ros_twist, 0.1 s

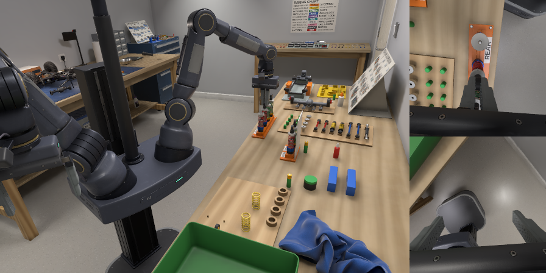R 310 -378 255, 0 1 -100, -39 -92 -1, 110. L 214 580 141, 0 0 -100, -96 -28 0, 7. Base. Camera 854 -449 589, -64 62 -45, 72 69 -7

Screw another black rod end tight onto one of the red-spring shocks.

right_twist: {linear: {x: 0.000, y: 0.000, z: 0.000}, angular: {x: 0.00, y: 0.00, z: 0.00}}
right_gripper: {position: 0.110}
left_twist: {linear: {x: 0.000, y: 0.000, z: 0.000}, angular: {x: 0.01, y: 0.00, z: -0.04}}
left_gripper: {position: 0.027}
cmd_vel: {linear: {x: 0.000, y: 0.000}, angular: {z: 0.00}}
